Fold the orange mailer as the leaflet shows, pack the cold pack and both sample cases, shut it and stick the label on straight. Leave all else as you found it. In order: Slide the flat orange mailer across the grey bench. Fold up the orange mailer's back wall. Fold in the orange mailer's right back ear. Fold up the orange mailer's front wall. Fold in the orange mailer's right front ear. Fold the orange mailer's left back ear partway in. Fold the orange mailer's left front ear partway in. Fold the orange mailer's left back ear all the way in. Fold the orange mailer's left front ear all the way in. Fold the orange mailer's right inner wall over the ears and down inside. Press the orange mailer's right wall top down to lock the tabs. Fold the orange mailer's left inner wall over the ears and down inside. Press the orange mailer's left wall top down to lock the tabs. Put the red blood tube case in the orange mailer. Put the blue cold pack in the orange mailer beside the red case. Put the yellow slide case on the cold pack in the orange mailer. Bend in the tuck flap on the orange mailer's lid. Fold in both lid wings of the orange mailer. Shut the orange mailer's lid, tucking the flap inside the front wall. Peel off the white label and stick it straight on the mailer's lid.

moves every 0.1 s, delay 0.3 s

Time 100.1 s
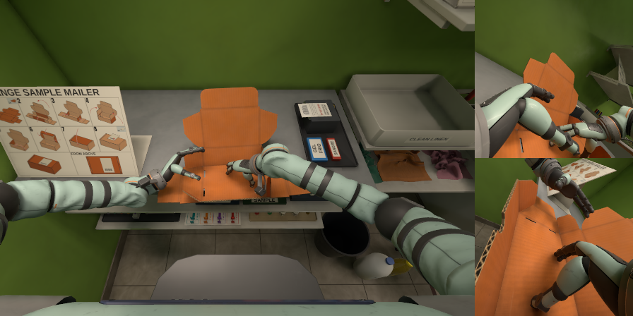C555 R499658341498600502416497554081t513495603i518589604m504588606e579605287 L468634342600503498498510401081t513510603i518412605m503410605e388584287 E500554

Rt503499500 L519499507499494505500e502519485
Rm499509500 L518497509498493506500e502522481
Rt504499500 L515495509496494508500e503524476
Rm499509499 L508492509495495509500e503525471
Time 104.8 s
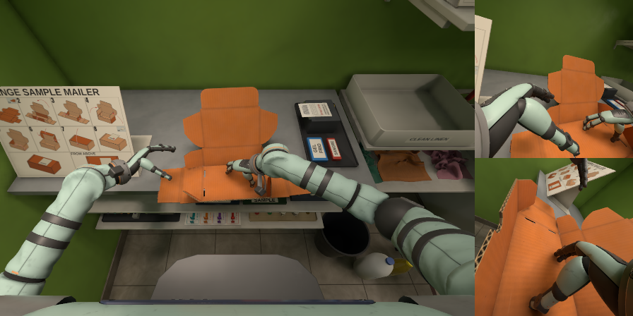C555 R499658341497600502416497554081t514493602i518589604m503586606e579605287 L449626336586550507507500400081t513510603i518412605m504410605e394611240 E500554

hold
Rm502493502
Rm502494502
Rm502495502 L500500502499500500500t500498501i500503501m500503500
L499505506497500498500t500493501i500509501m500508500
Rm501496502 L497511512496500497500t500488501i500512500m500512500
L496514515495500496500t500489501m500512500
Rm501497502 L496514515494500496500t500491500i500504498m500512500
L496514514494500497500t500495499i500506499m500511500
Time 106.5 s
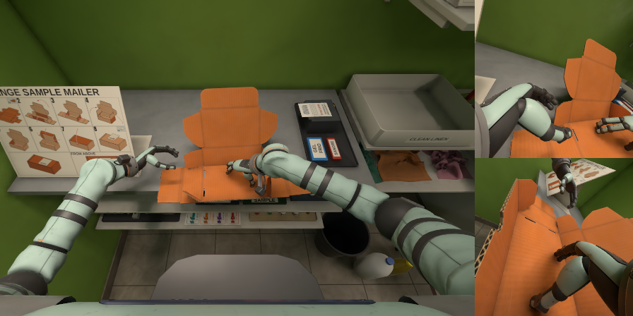C555 R499658341498600502416497554081t514494603i518589604m504587606e579605287 L445641349591540499507483402046t513490605i518432605m504433605e398612254 E500554

Rm501502501 L505515506
L516510506
L526503505501500501500
Rm501503501 L523495495504499501500
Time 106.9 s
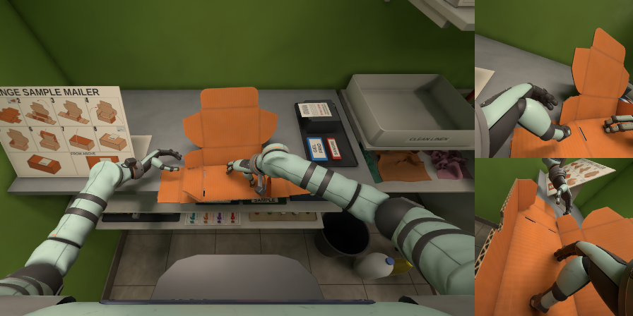C555 R500658341498600502416497554081t514494603i518589604m504588606e579605287 L446649351592540499507482402043t513489605i518433605m503432605e402614257 E500554

L515490484508499501500
Rm501504501 L514489480511500500500
L517491483510500500500
Rm501504501 L522493489506498501500e514508483
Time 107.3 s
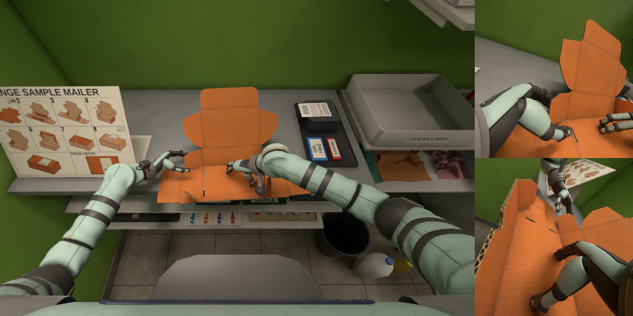C555 R499658341498600502416497554081t514495603i518589604m504588605e579605287 L455649350591541501507487401044t513489605i518432605m504432605e406616257 E500554

L526494495501495502500e516507488
Rm501505500 L527496501497491504500e521508492
L524497506496489504500i501502500e528509494
Rm501506500 L514498505498492502500e521506496
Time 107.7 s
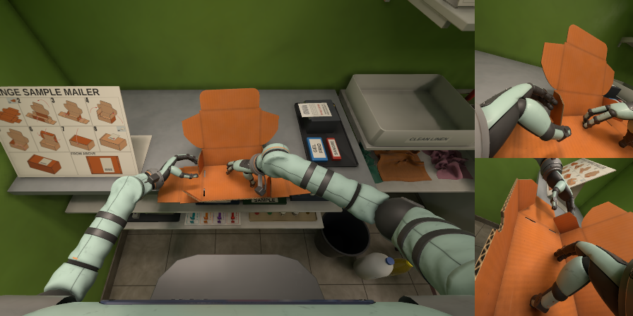C555 R500658341498600502416497554081t514495603i518589604m504588605e579605287 L464646344590542509510499401044t513489605i517431605m504432605e411620247 E500554

hold
hold
hold
Rm501506501 L499500502
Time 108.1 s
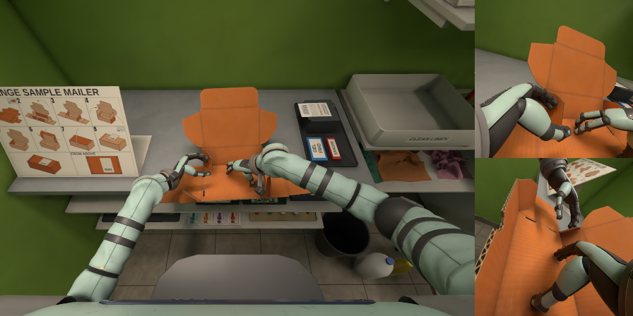C555 R499658341498600501416498554081t514495603i518589604m504589605e579604288 L471645345587546518523496403043t513489605i518433605m504432605e420623244 E500554

Li500499500
L498501503
Li499499500
Rm501507500
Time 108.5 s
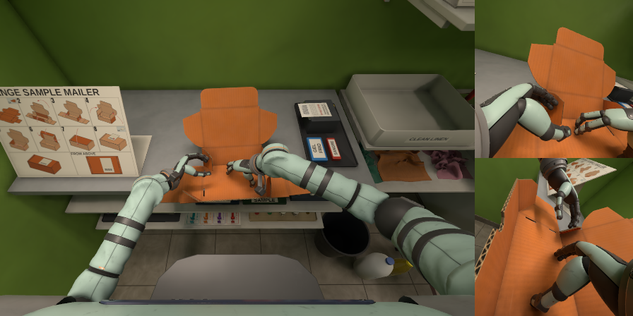C555 R500658341498600502416498554081t514495603i518589604m504589605e579604288 L472645346587546518523496403043t513489605i518434605m504432605e420623244 E500554

hold
hold
Li500499501
Rm501507499
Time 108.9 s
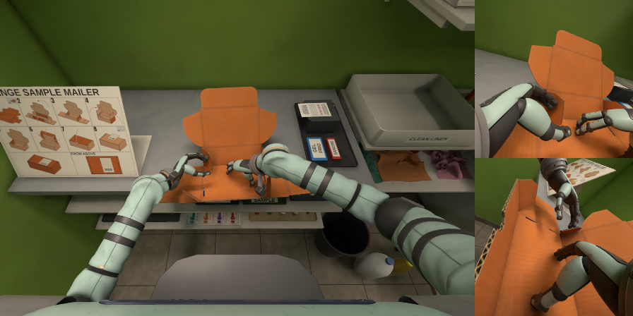C555 R500658341498600502416497554081t514496603i518589604m504589606e579605287 L471645346587546518523496403044t513489605i517433605m504432605e420623245 E500554

hold
Rm500508499
hold
Rm500504500 Li500500499
Rm500502500
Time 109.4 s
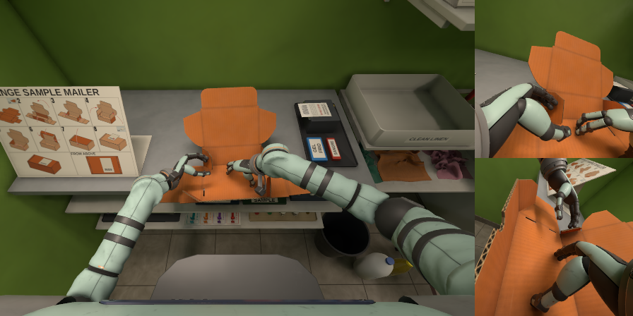C555 R500658341498600502416498554081t514496603i518589604m504589606e579604288 L471645346587546518523496403044t513489605i517432606m504432605e420623245 E500554

Rm500500501
Rm500499501
Rm500498501
Rm500497501
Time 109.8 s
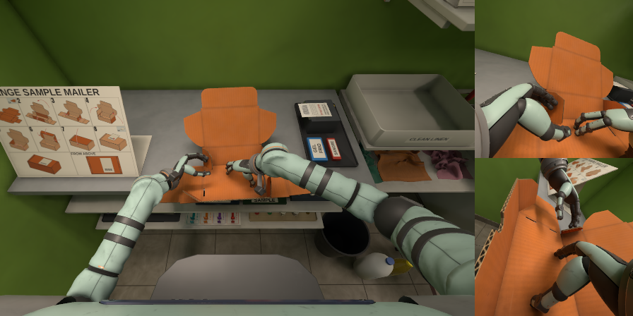C555 R500658341499600501416499554081t513495603i518589604m504595604e579604288 L471645346587546518523496403044t513489605i517432605m504432605e420623245 E500554

hold
Rm500496502 L500500501i501500500
Rm500495502
Rm500494502
Rm500493502
Rm501492503
hold
Rm501491503 Li499500500
hold
Rm500490503
Rm500489503
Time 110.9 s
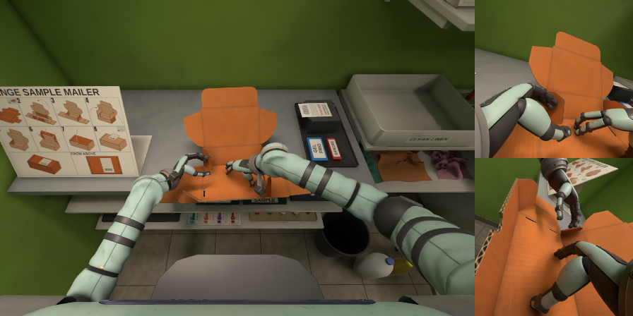C555 R499658341499600501416498554081t513494602i518589604m503593604e579604288 L471645346587546518523496403044t513489605i518433605m504432605e420623244 E500554

hold
Rm501488503 Li500499501
Rm501487503
L505501506498498502500
Rm501486503 L512503512496495504500e516503509
L515504515495494504500e515501514
Rm501485503 L515506516495496504500e512500517
L512508515495498504500i501500499e506498518
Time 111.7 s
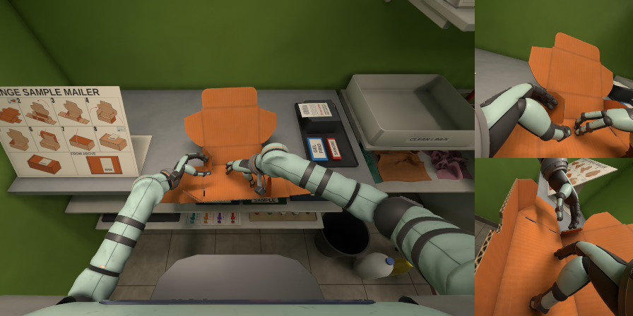C555 R499658341499600501416498553081t513493602i518589604m503593605e579604288 L472646347586547519524495403044t513489605i517432606m504432605e422623245 E500554

Rm500484502 L507508512496499504500e499497517
L504505508e497497511
Rm500483502 Le498499505
Rm500483503 Li499500500
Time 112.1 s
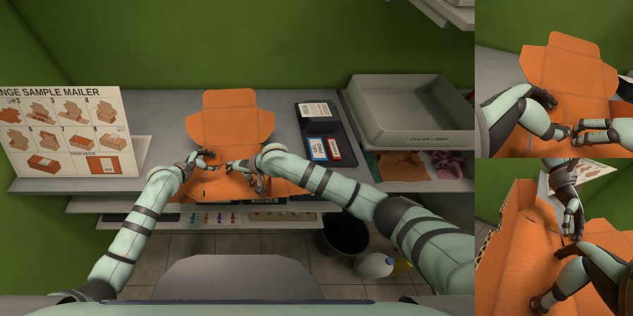C555 R499658341498600501416498553081t514493602i518589604m504593605e579604287 L478649353582554520530489405044t513489605i518432606m504433605e426623252 E500554

hold
Rm501482503 L495494495502502498500
L488488488504505496500m499499500
L480487486506508494500
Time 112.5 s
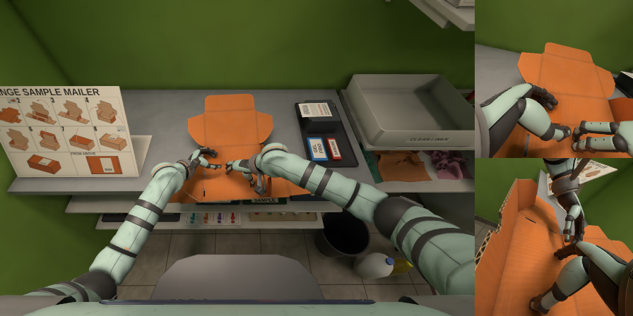C555 R499658341498600501415498553081t513493602i518589604m503592605e579604287 L479650355581556520531489406044t513489605i518432605m504433605e426622255 E500554

Rm500481502 L474489487507511493500t500499500i500501500m500501500
L469492489507512493500t500495500i500505500m500505500e437469511
Rm501480502 L466496492507511494500e453472507
L473495487509509497500t500495500i500505500m500505500e480490490
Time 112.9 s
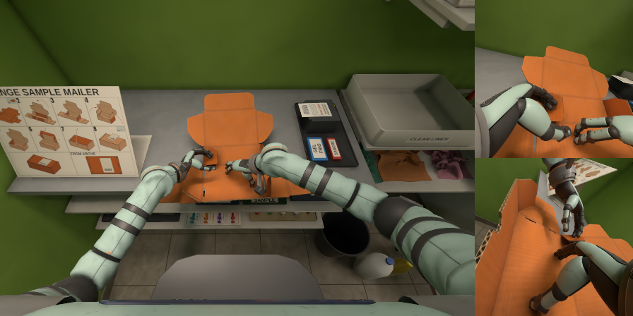C555 R499658341498600501415498553081t514493602i518589604m504592605e579604287 L474647351585550517524493403044t513489605i517432605m503432605e415620252 E500554

Rm501480502 L487489477512508499500t500495500m500501500e499505472
Rm501480503 L496487470514508500500t500501500i501500500m500501500
L498486468515508500500t500501500i501500500
L498488467514507500500t500501500
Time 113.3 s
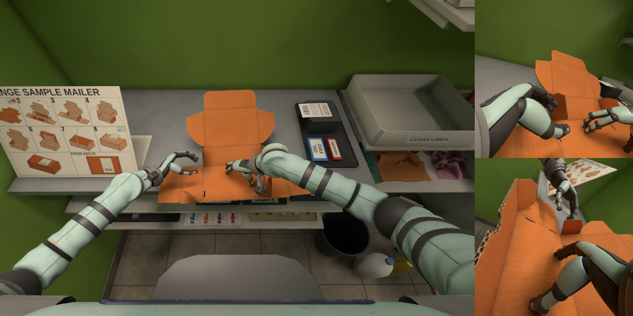C555 R499658341498600502415498553081t514491602i518589604m503591605e580604287 L461644345590542508508503400035t513484605i517437605m503437605e396611252 E500554

L496490467512506500500i500501500
Rm500479502 L494494465507504500500t500499500
Rm500478502 L493499462503502499500
L495501472
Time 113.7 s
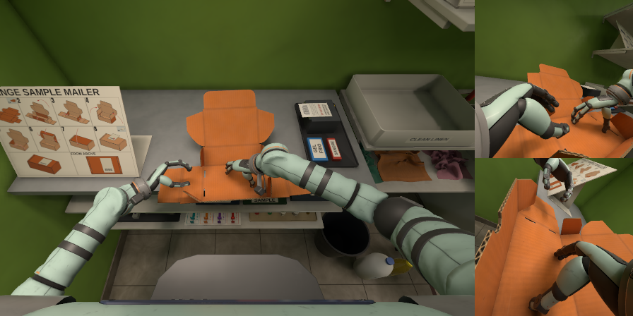C555 R499658341498600502415498553081t514492602i518589604m504591605e579604287 L459639331591541507497525403033t513484605i518438605m503438605e399615237 E500554

Rm501478502 L499500488500501500500
Rm501478502
L501500502
hold
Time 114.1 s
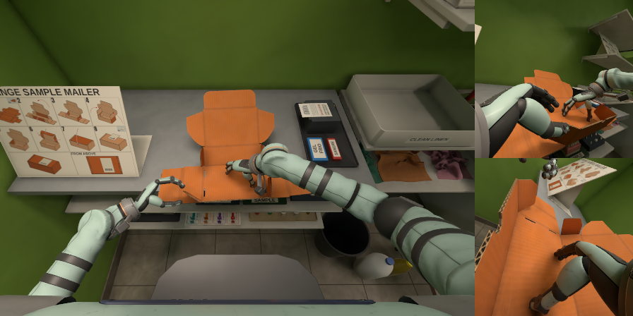C555 R499658341498600502415498553081t513492602i518589604m503591605e579604288 L456638317591541507493532405032t513483605i518439605m503438605e401614223 E500554

hold
Rm501483502
Rm502484502
L501499501
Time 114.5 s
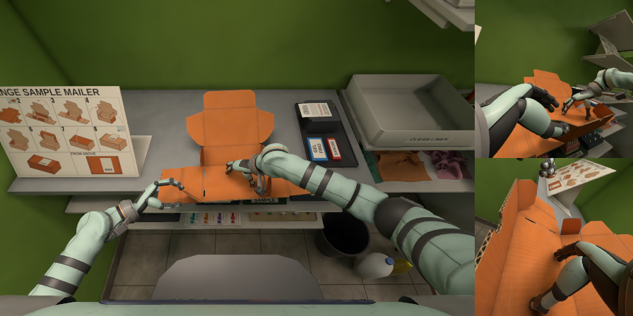C555 R499658341498600502415497553081t514492602i518589604m503586605e579605287 L455638316591541506493531405032t513483605i518439605m503438605e400614223 E500554

Rm502486502
Rm502487502
Rm502488502
Rm502489502 L501504505502500500500
Rm502489503 L502513513507499500500
Rm502490503 L504519516508499501500
Rm502491503 L505518512
L505511511503499501500
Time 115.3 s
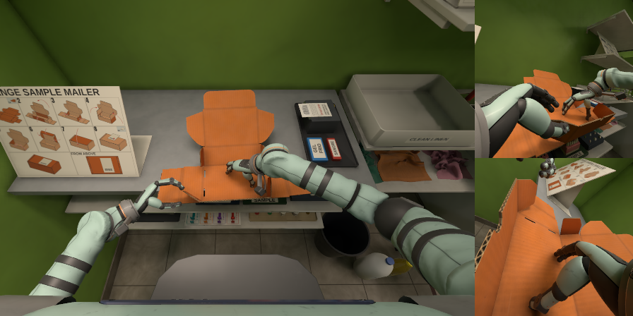C555 R499658341498600502416497554081t514493602i518589604m503586605e579605287 L455639317591541507493533406032t513483605i518439605m503438605e401615223 E500554

Rm502492502 L506500514505499501500
Rm502493502 L508494515507499501500t500497500i500501500m500501500
L510493513508499502500t500489498i499506499m500503499
Rm502494502 L512494510509499502500t500495500i500504500m500505500
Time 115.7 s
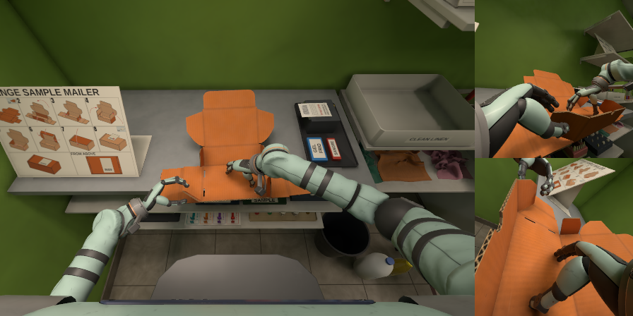C555 R499658341497600502416497554081t514493602i518589604m504586606e579605287 L457646323591540512494541409032t513483605i518439605m503438605e409619228 E500554

L515495507510499502500t500498500i500501500m500501500
Rm502495502 L517497504508502502500t500497499i500501500m501500500
Rm502496502 L518499501505509501500t500494498i500504499m500502499
L518500499502514500500t501493498i500505499
